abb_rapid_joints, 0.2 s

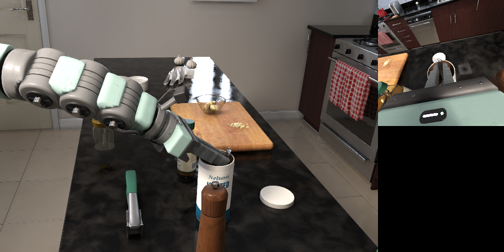R joints 25 -3 25 25 84 -13 -42, 554 -211 1057, 81 11 -57, 12 -99 -4, 14. Torso joints 592. Base. Camera 344 -897 1454, 18 89 -41, 98 -18 4
MoveAbsJ [25.4,-3.5,24.9,24.8,84.4,-13.0,-42.4], vmax, fine, tool0;
g_MoveTo 13.7;
Set_torso [592.0];
Set_base [0.0,0.0,0.0];

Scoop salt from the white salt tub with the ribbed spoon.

MoveAbsJ [23.4,-3.7,26.6,25.3,79.6,-12.7,-35.6], vmax, fine, tool0;
g_MoveTo 0.0;
Set_base [0.0,-0.1,0.0];
